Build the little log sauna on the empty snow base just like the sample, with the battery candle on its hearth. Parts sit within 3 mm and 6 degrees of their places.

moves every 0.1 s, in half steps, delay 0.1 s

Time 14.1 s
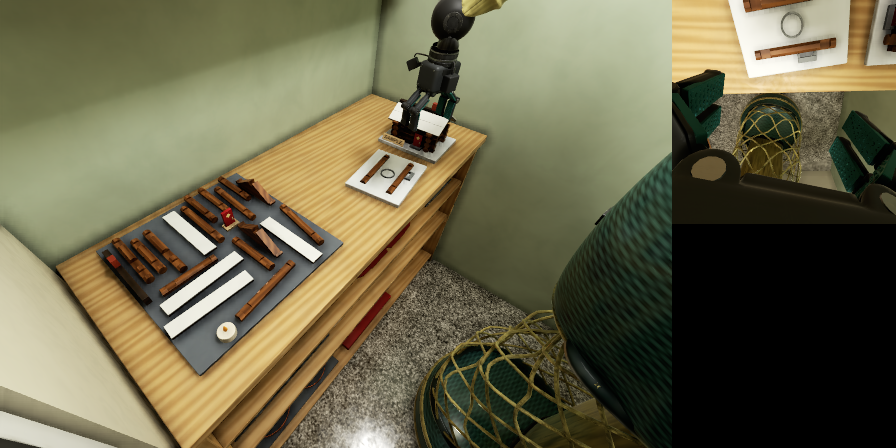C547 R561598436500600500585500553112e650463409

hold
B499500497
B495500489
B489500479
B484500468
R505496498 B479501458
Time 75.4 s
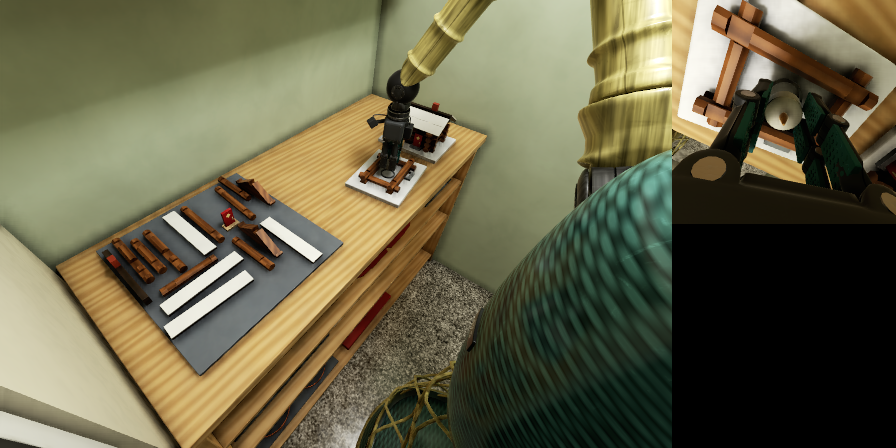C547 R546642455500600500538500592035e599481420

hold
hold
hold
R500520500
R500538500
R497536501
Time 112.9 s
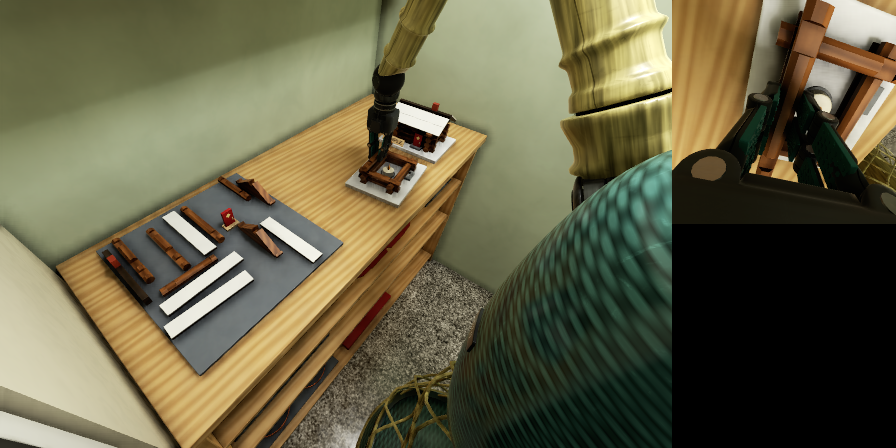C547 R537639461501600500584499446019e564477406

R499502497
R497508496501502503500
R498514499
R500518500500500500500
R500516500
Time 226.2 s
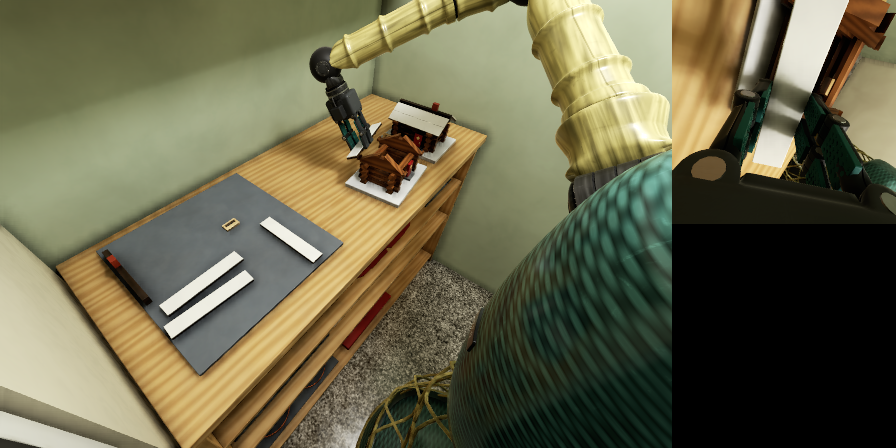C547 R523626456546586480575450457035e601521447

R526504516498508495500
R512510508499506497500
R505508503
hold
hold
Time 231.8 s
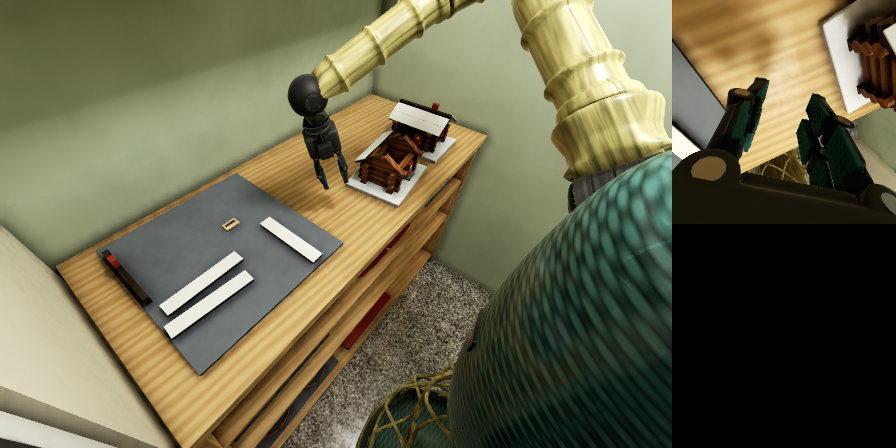C547 R499629411523597506594476526043e584515442

R457512430494466515500e463504494
R459514431494466512497e461506493
R459516431492466512500e458510494
R457516430491466513500e458512494
R459520431491466513500e458514494
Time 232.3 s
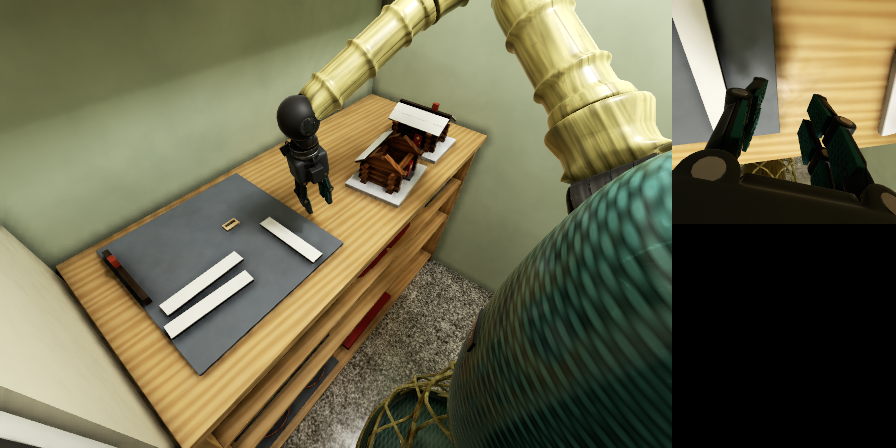C547 R488632394511599507584487553045e575516440

R462524438490468511500e458518494
R467530447492474507500e459522497
R475538458495480506500e462526499
R483544471495486506505
R491540486495492504500
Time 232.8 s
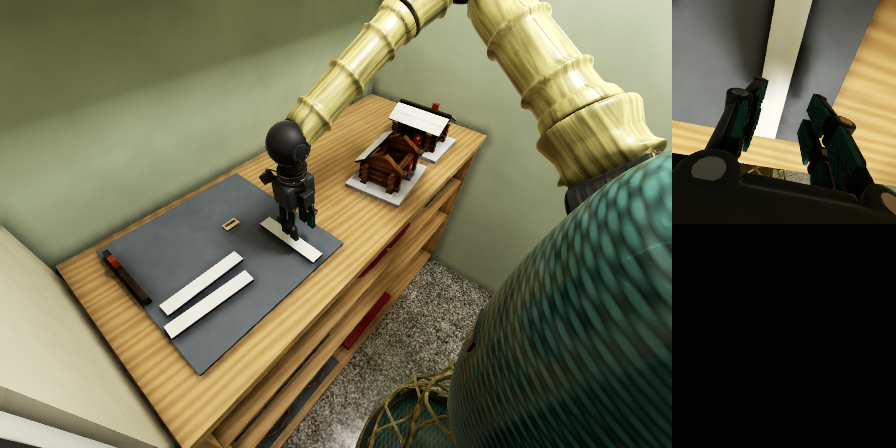C547 R479641378501600501566498575044e561522438

R496532495
R498518499500500500497
R500506500
hold
hold
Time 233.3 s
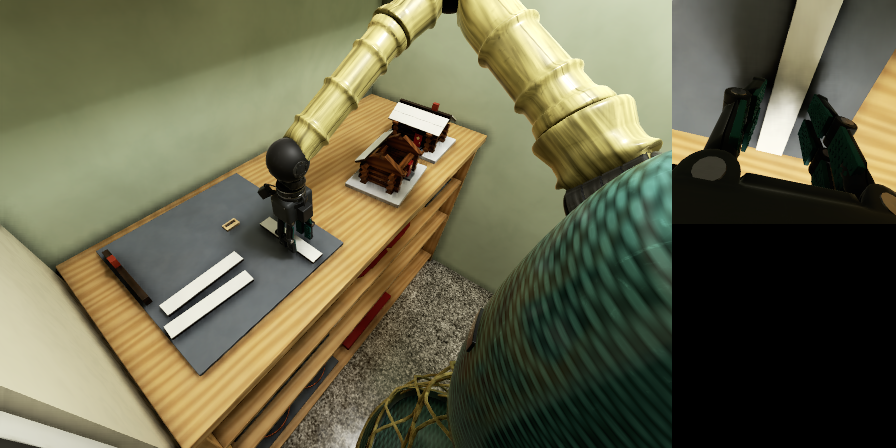C547 R478647377500600500564500577046e558524438

hold
hold
R499510502
R499520502
R500524500
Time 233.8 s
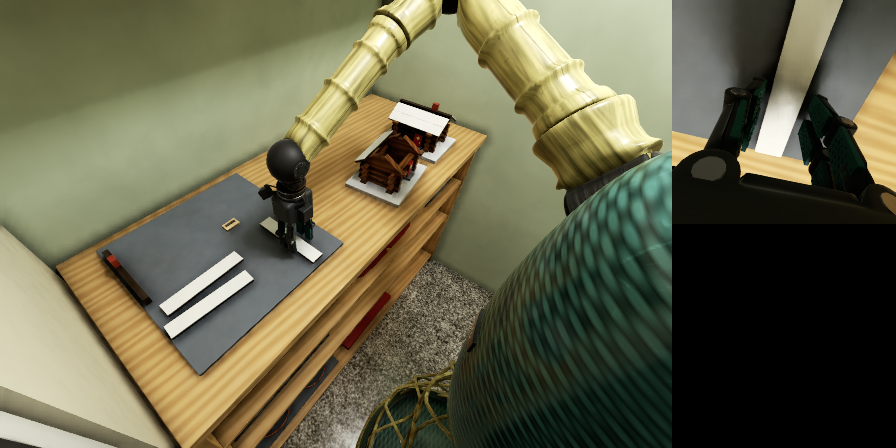C547 R478649377500600500564500577046e558524438

R500520500e496516507
R501510498e497512505
Re499504502
hold
R498500499500502500492
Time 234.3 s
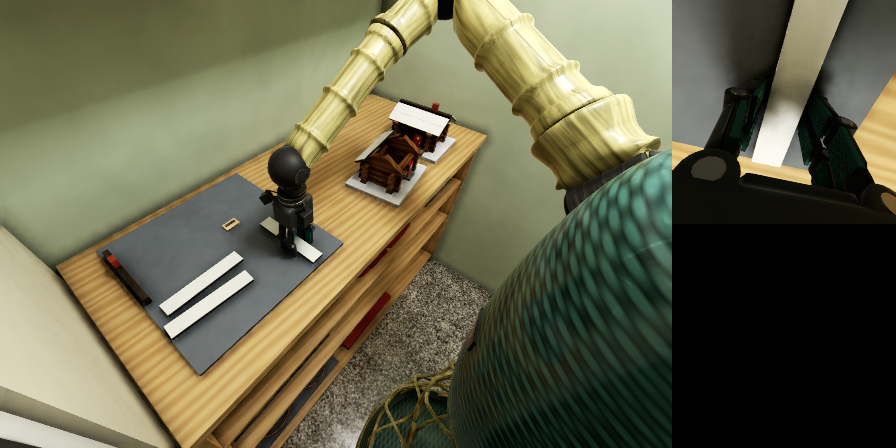C547 R478652377500600500564500577046e557527439

hold
hold
hold
R501500498500500500489
hold
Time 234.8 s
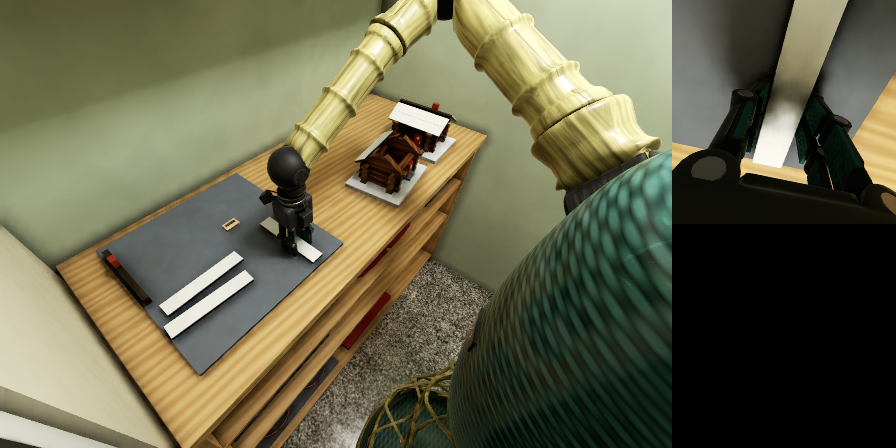C547 R478652377500600500565500576035e556527439

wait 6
R502500501
hold
hold
hold
R500486500
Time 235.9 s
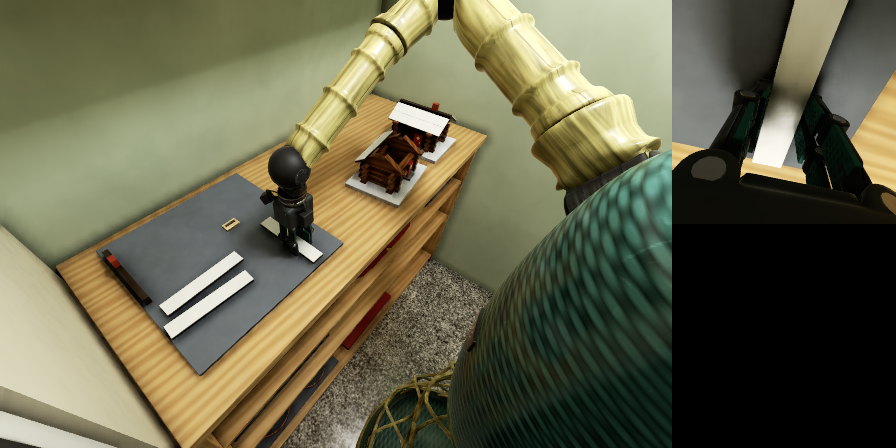C547 R478652377500600500565500576035e557527439

R500466500
R502436501
R511414506497504501500e554464505
R530414520495516504500e590476522
R550430535494526508500
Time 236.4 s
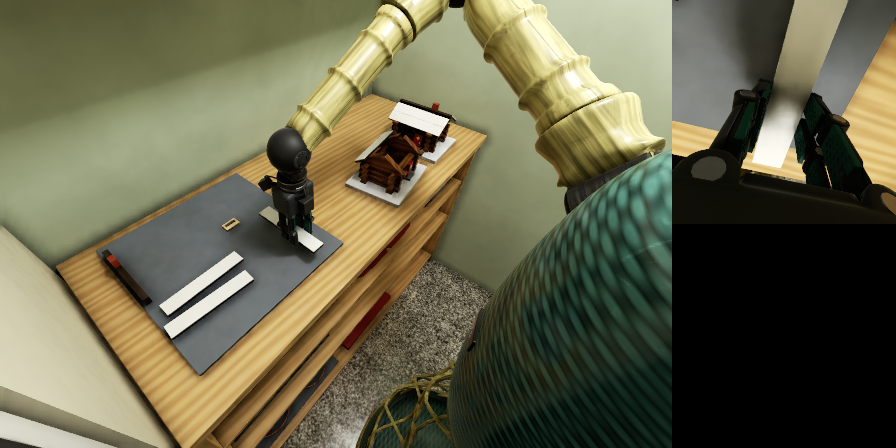C547 R480637378499600499567502574035e569520441

R561450547493530510500
R565466549493532510500e630514531
R565476547493534510500e632528528
R565480549494534511500e630538523
R565482549495534509500e630544518
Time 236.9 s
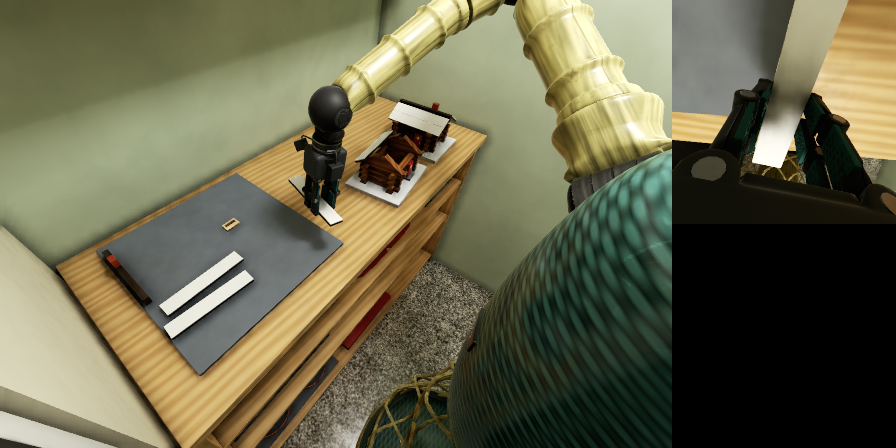C547 R495627390489599494583513554035e598522447

R565482549497534510500
R565484549498534512500
R565482547498534512500
R562482546499532511500
R557484546500532509500
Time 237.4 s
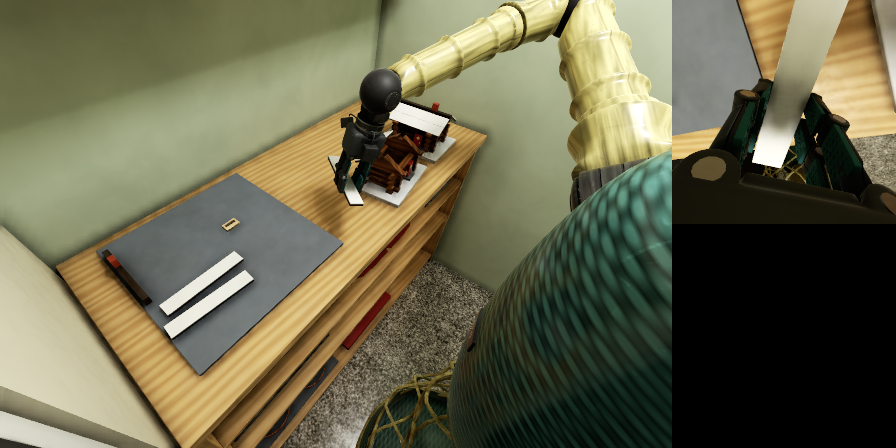C547 R514621404474597496594526521035e642544449

R556486545500530509500
R555486542502530510500
R557486543502530510500
R556484545503530511500e575634460
R559484547503532511500e571622451
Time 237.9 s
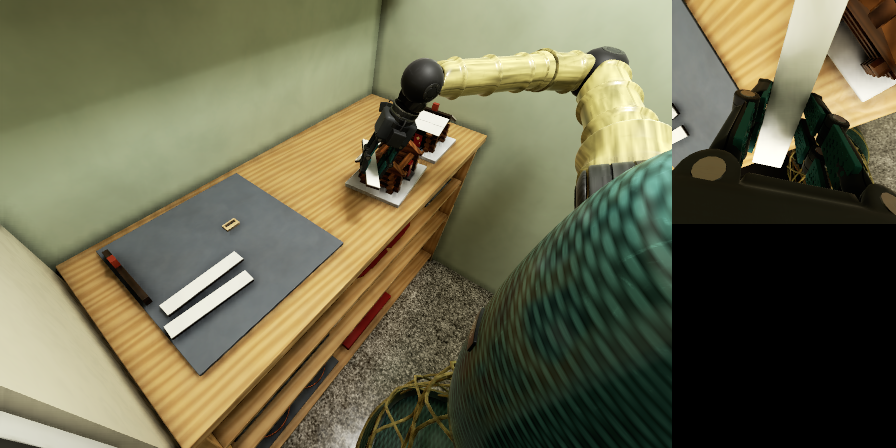C547 R528617415465594504594535497035e664573443

R563482548504534509500e561614448
R565482549506534510500e552610444
R563484553506534510500e546598443
R562490550506534510500e539588442
R559496547507534508500
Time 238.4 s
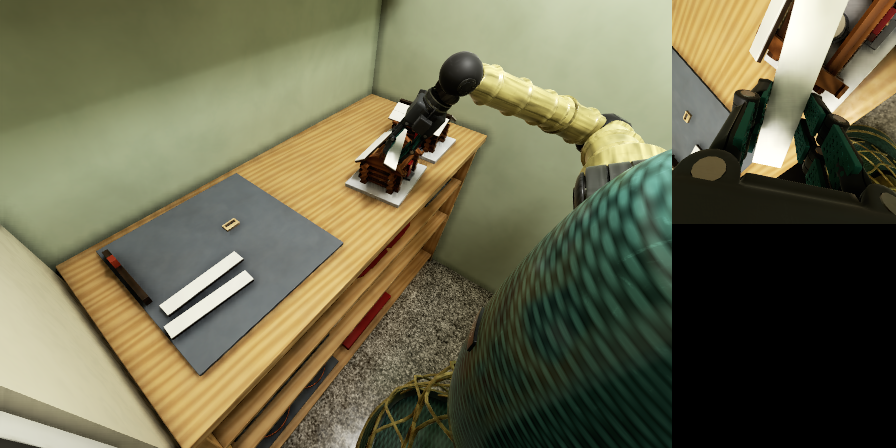C547 R545613429459589518584545471035e680605428

R553506541507530508500
R543520534506524505500
R530536525505516503500
R517554515504510502500e522536457
R507558508e518532462
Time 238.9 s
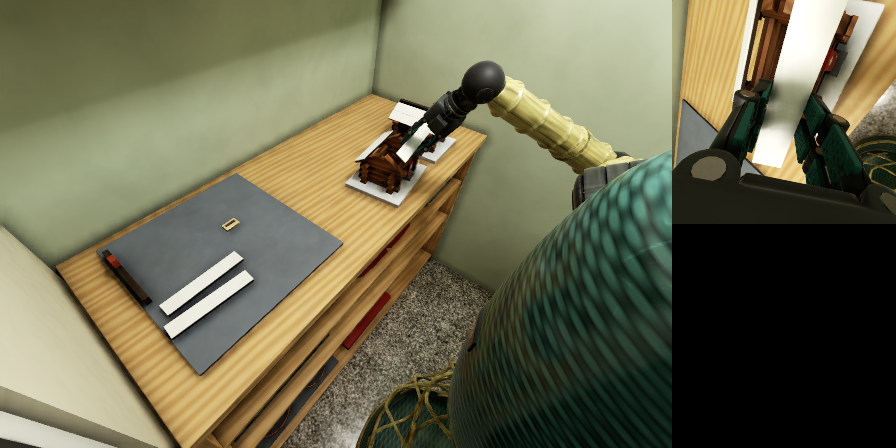C547 R559618439459585533572553454035e690624411

R504546502e512522472
R501530498
hold
hold
hold
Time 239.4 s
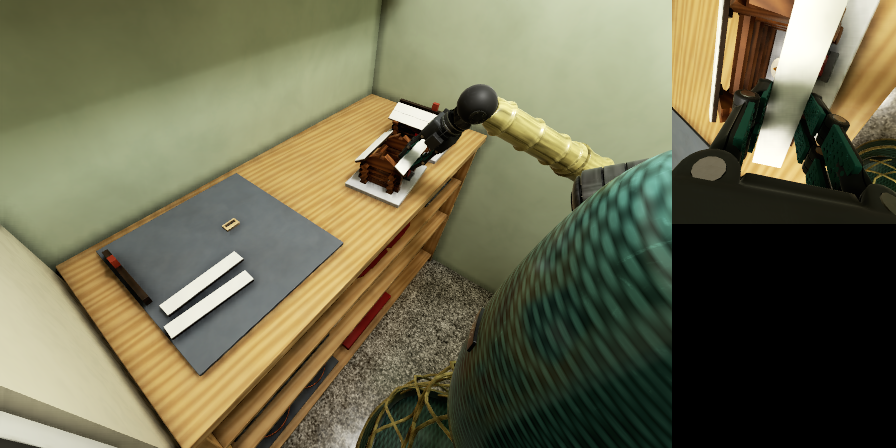C547 R559627439459585534571553453035e692627407

hold
R495504504
R492510507501502498500
R492512507
R492510503
R496506495
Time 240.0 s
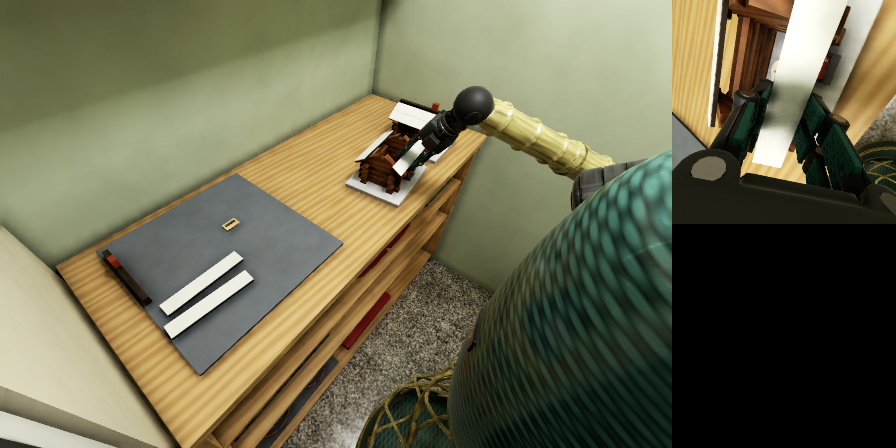C547 R558629441460585534571553453035e692626408

R499504493499498502500
R500502496495496504500
R498502499493494505500
R498502504494496503500
R498504504
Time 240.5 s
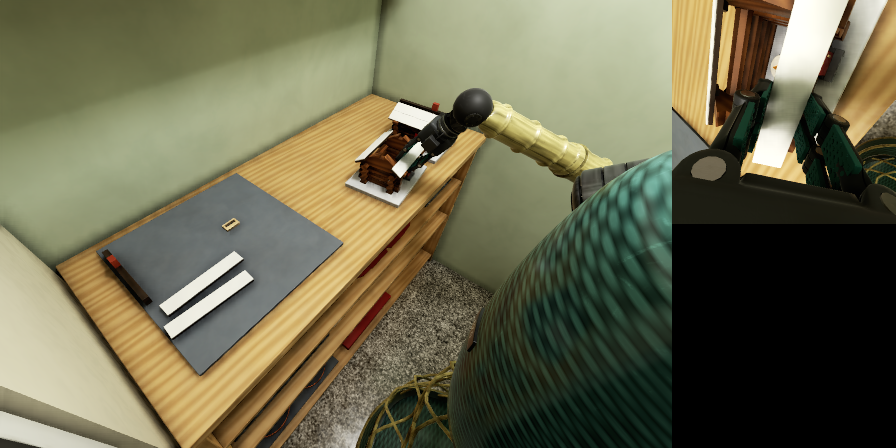C547 R557630440457585531571553453035e692627407

hold
hold
R500500500500498500514
R500500500500498500505
R501500498500500500500
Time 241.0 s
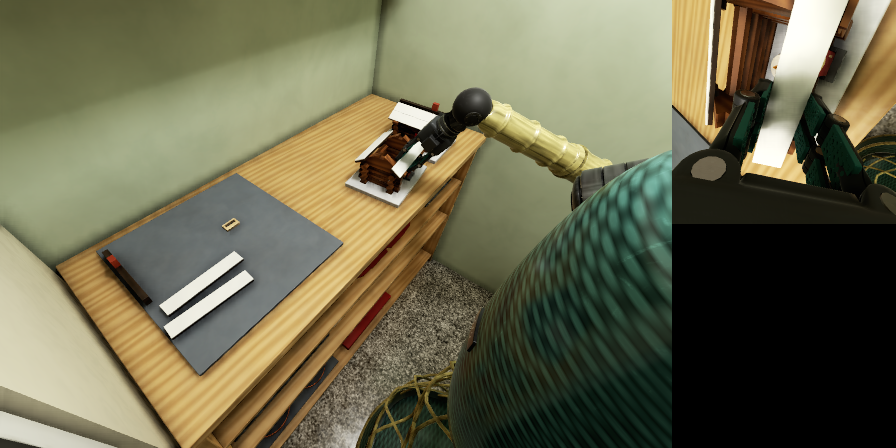C547 R557631441456585529571553454045e692628406

hold
R499496497
R505486496
R508472493
R507454490500498500500e492496512
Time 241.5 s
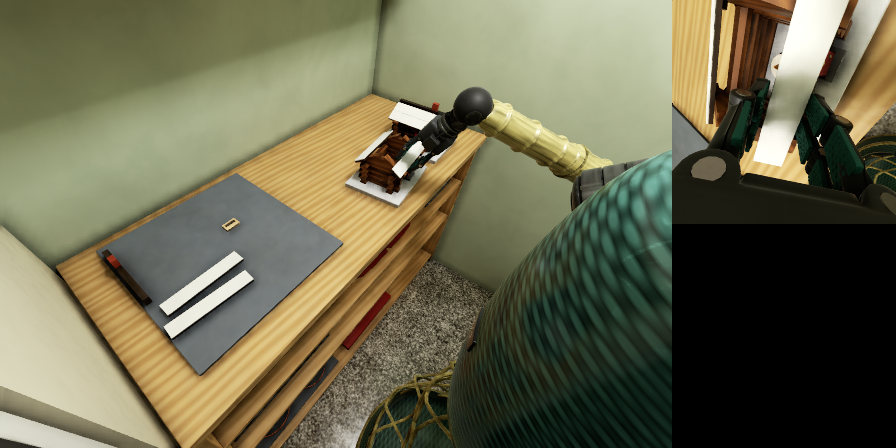C547 R558630441456585529571553453041e692628406

R500440487500494500500e483484525
R482446477499486497500e479468541
R463462467498474495500e472454553
R451482459497466494500e470448554
R445496454497462494500e471444552
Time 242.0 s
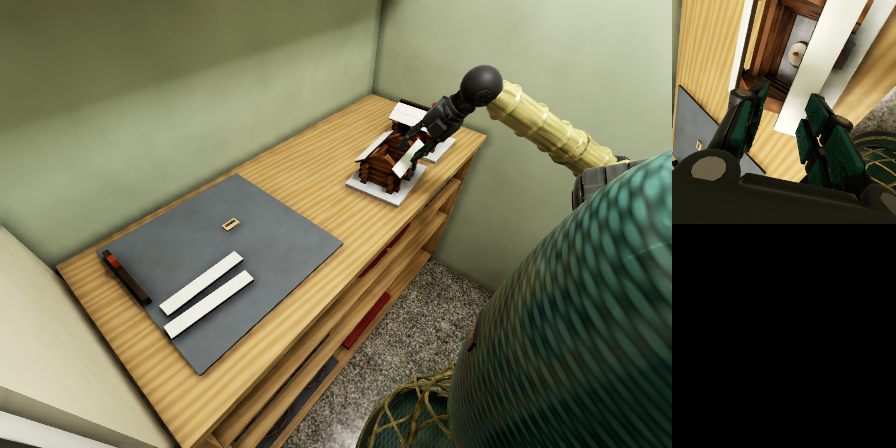C547 R554617434454586522578551464041e687619417

R444506451497460494500e469440551
R444510451497460492500e470432554
R444512451499460493500e461426554
R443514450498460495505
R444514451498460495500
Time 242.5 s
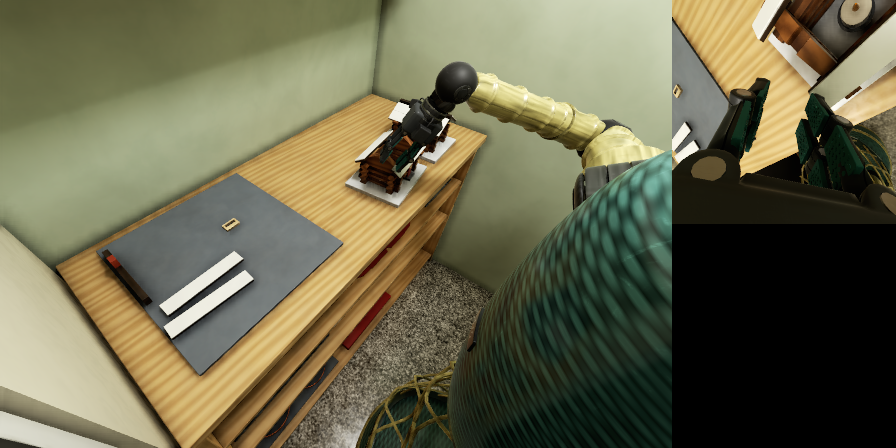C547 R540619423456590505589544491041e680604429

R444514451499460493500
R445512454501460494500
R445512454501462494505
R446514452501462494505
R445514454501460494500e404376533
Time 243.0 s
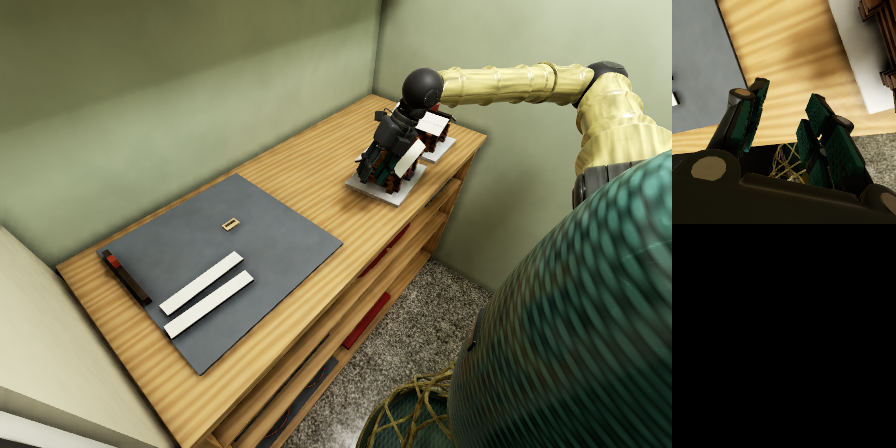C547 R524623409464593489589537527046e658564446

R443514453503460495497e394390526
R444514451503460495500e389394519
R445512454503460495500e384408512
R443512453505460496500e382426506
R443514453505460496500
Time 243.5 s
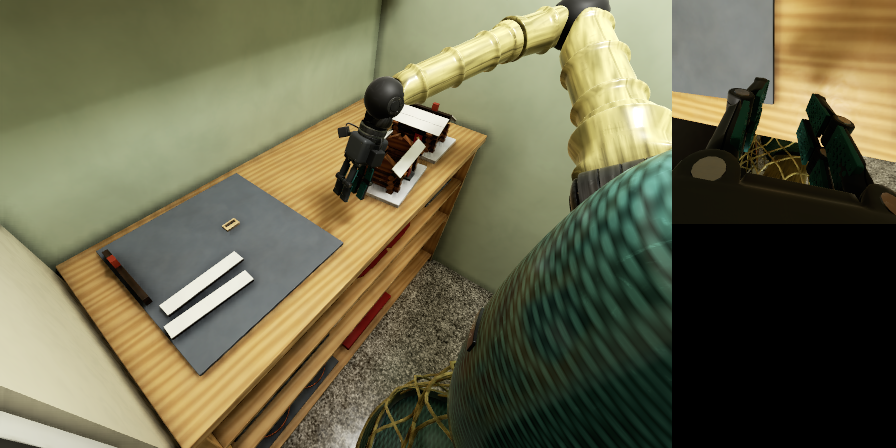C547 R510626397475595481577532556043e633541450

R443516453505460496500
R443514453504460497504
R444514451504460497500e387472491
R445512454506462497500e389480488
R445514454506462497497
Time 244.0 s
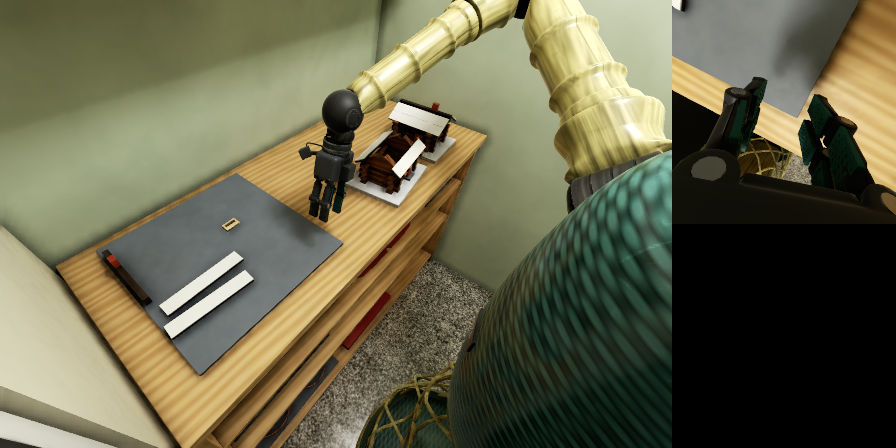C547 R495630385487597478552526582047e601527449

R443516453505460498500
R443514453507460499500
R445512454507462499500e402496472
R445514454507462499500e406502472
R444514455506460501500e410504469
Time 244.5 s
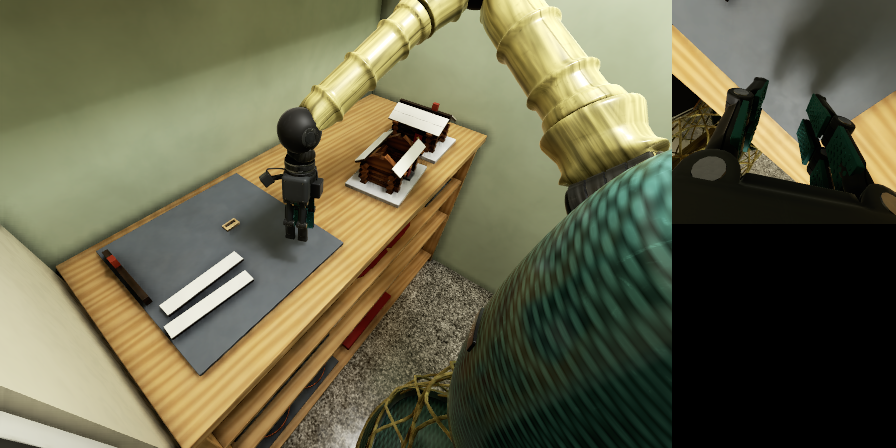C547 R480634372497598482519519596044e571523443

R444512455506460501500e412502466
R445514454508462502504e416504463
R443514453508462502500e416508461
R445514454508462502500e422510459
R445512454507462504500e426510457
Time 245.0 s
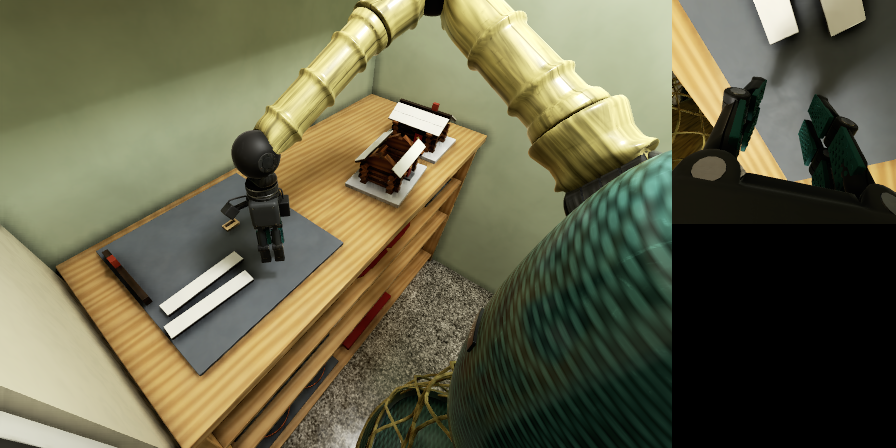C547 R465638360503599488483512598048e547525433

R445514454507460504500e430510457
R443514453507460504500e434512459
R443514454506462505500
R444516455504462505503
R451516459504466505500
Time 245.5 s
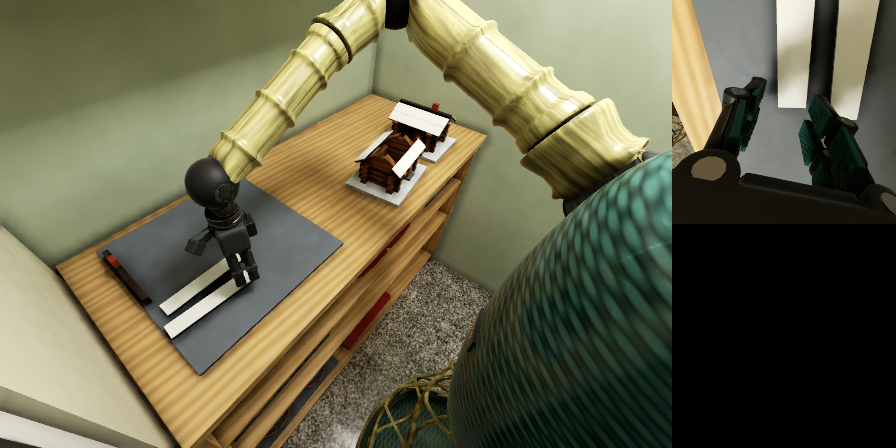C547 R449642347503600496448505585048e527528421

R458516464504470505500e457516466
R471516474504478505496e469518477
R483516485503488504500
R492508494501494503500
hold
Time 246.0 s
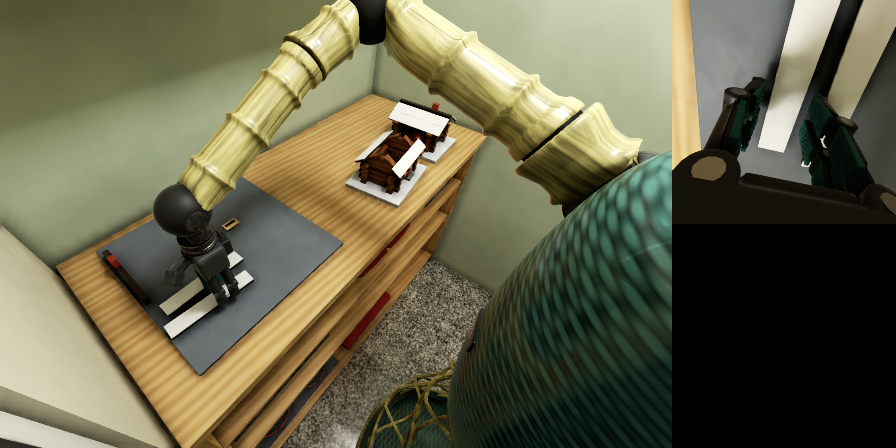C547 R439647339501600500429501570047e516532413

R500500500
hold
hold
hold
R501512498
R500522500
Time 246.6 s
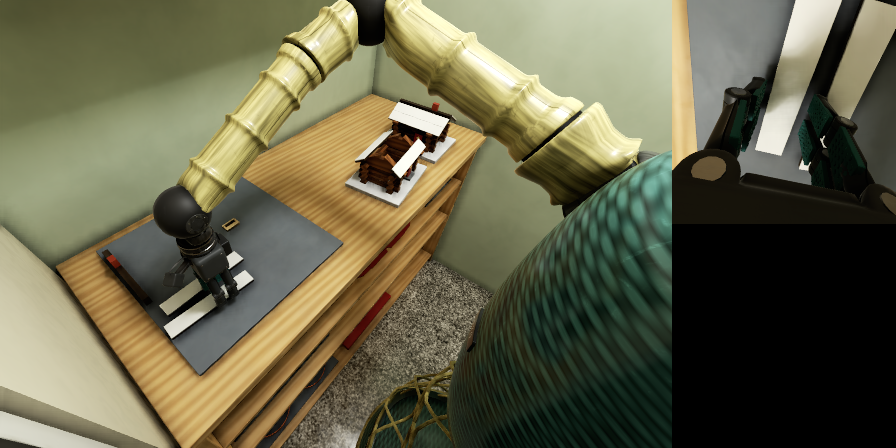C547 R439647339500600500428500570047e516532412

R500526500
R500520500
R498510499
R498502499
hold
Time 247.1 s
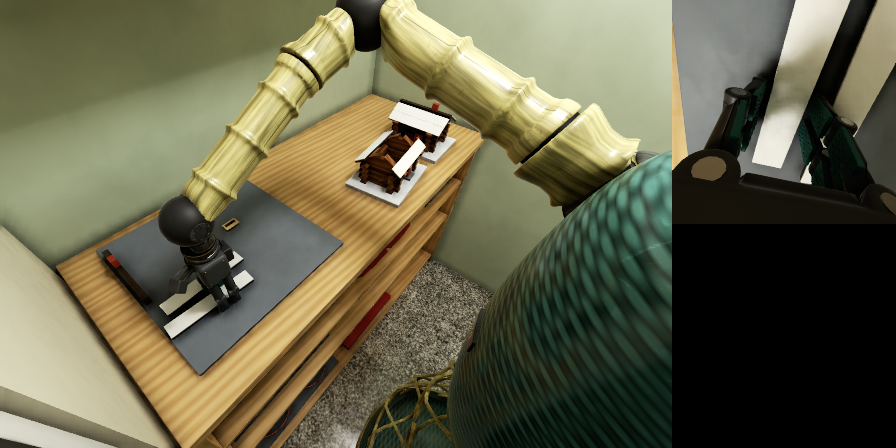C547 R439652339500600500428500570047e514535412

R500500500500500500492
hold
hold
hold
R500498500500500500489
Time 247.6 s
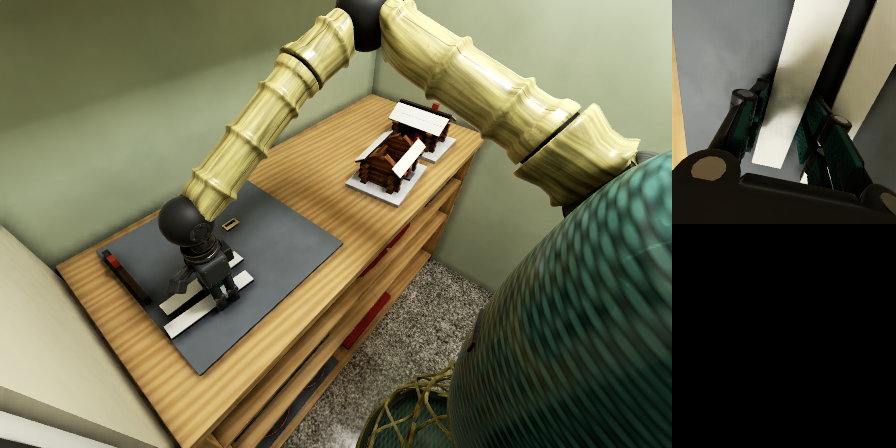C547 R439653339500600500428500570039e514535412

hold
hold
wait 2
R501500498500500500490
hold
hold
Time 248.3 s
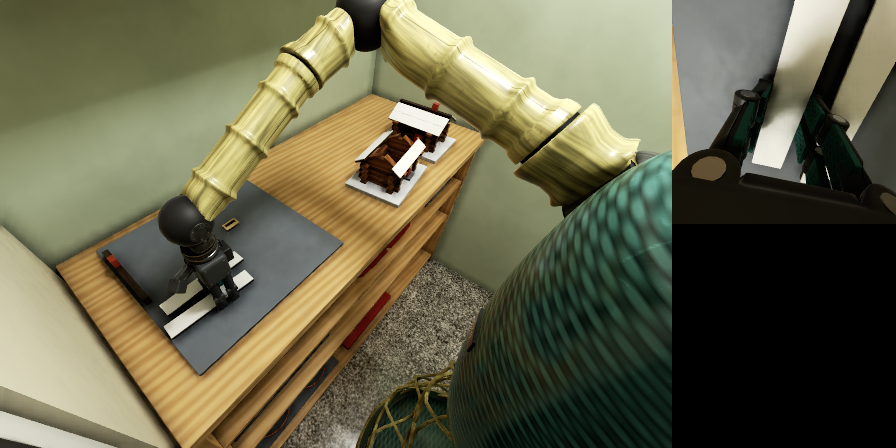C547 R439652339500600500428500570035e514535412

hold
R500482500
R501464503e513486509
R510446512498500499500e528476519
R525440526496500498500e542474531
R542446549494498495500e563476548
